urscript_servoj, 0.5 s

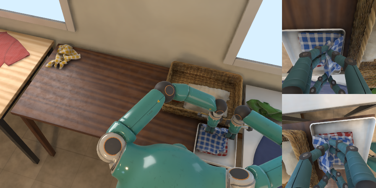R joints 69 73 -66 115 78 -80 -119, 422 -276 855, 4 -4 -100, -100 4 -4, 0, tips 0 -9 146, 12 7 147, -12 7 148. L joints 114 3 -105 65 -69 61 75, 428 -168 853, 4 -4 -100, 100 -6 4, 0, tips 0 4 146, 12 -9 147, -12 -10 148. Torso joints 470. Base. Camera -285 38 2050, 56 15 -81, 28 -96 2
servoj([1.1982, 1.2688, -1.1570, 2.0033, 1.3586, -1.4026, -2.0808]) # right
rq_move(255) # right
set_thumb([0.000, -0.009, 0.146]) # right
set_index([0.012, 0.007, 0.147]) # right
set_middle([-0.012, 0.007, 0.148]) # right
servoj([1.9896, 0.0598, -1.8282, 1.1348, -1.2105, 1.0565, 1.3100]) # left
rq_move(255) # left
set_thumb([0.000, 0.004, 0.146]) # left
set_index([0.012, -0.009, 0.147]) # left
set_middle([-0.012, -0.010, 0.148]) # left
set_torso([0.470])
set_base([0.000, 0.000, 0.0000])

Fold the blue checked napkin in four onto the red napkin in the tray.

servoj([1.2034, 1.2305, -1.1974, 1.9241, 1.5461, -1.4791, -2.1324]) # right
rq_move(254) # right
set_thumb([0.000, 0.000, 0.143]) # right
set_index([0.012, 0.002, 0.145]) # right
set_middle([-0.012, 0.000, 0.145]) # right
servoj([1.8911, 0.0249, -1.7576, 1.0113, -1.0742, 1.2117, 1.1415]) # left
set_thumb([0.000, -0.004, 0.142]) # left
set_index([0.012, -0.003, 0.145]) # left
set_middle([-0.012, -0.002, 0.145]) # left
set_base([0.000, 0.000, 0.0005])
